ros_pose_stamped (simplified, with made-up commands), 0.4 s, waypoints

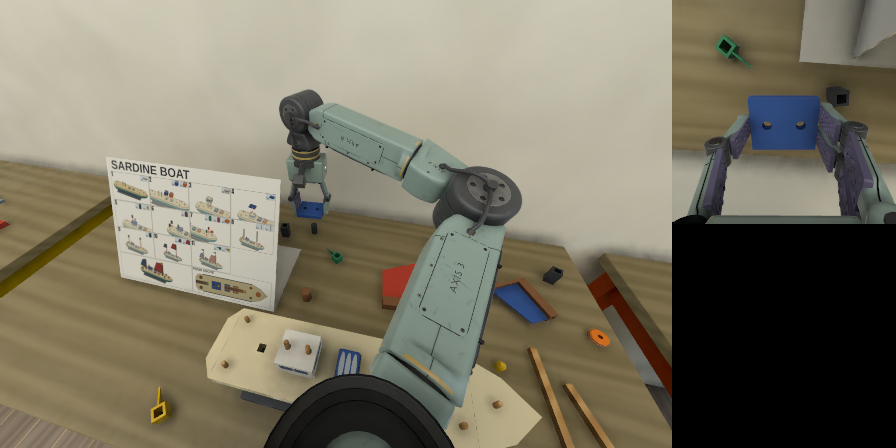R 712 188 913, -2 -1 -100, -5 100 -1, 67. Base. Head 12 44. Camera 236 17 1333, 70 15 -70, 21 -98 0
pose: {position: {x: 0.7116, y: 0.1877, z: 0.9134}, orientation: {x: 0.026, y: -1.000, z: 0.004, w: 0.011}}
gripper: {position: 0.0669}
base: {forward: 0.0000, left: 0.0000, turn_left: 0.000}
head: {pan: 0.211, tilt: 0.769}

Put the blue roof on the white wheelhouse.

pose: {position: {x: 0.6420, y: 0.1373, z: 0.9390}, orientation: {x: 0.007, y: -1.000, z: 0.005, w: 0.014}}
gripper: {position: 0.0577}
base: {forward: -0.0001, left: -0.0001, turn_left: 0.000}
